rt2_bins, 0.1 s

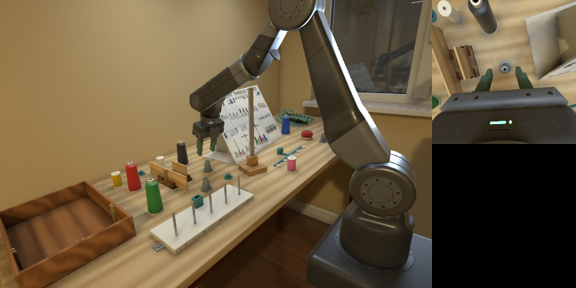R 630 7 88, 29 -3 -96, -12 -99 0, 51. Base. Camera -32 606 419, 67 -66 -33, -72 -69 -7

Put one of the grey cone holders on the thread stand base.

0 128 128 116 128 128 128 137 128 128 128
